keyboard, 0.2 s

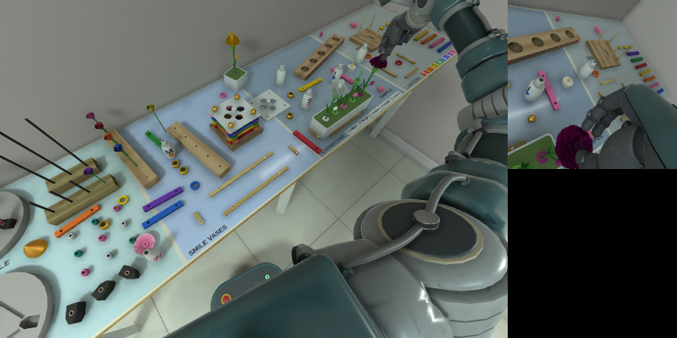R 416 396 652, 0 100 0, 29 0 96, 22, tips 15 28 125, 24 65 125, 6 66 125, -10 40 66, -21 39 60. Base. Head -26 60. Camera 619, 0 87 49, 100 0 0

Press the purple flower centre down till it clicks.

> f1 x2 thumb 1 4 1 index 0 -2 0 middle 0 -3 0
